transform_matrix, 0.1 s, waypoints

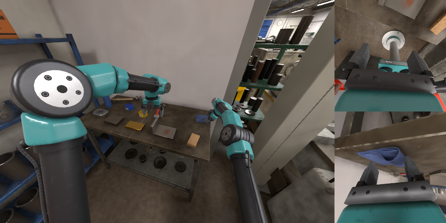R 903 -218 40, 31 48 -82, -93 31 -17, 66. L 588 185 270, 0 0 -100, 0 -100 0, 94. Camera 57 14 659, 81 13 -57, 16 -99 0
right matrix: -0.173 -0.935 0.310 0.903 -0.819 0.311 0.482 -0.218 -0.547 -0.171 -0.819 0.040; gripper: 0.066
left matrix: 1.000 0.000 0.000 0.588 0.000 -1.000 0.000 0.185 0.000 0.000 -1.000 0.270; gripper: 0.094

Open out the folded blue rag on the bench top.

right matrix: -0.165 -0.938 0.303 0.903 -0.821 0.301 0.485 -0.218 -0.547 -0.169 -0.820 0.032
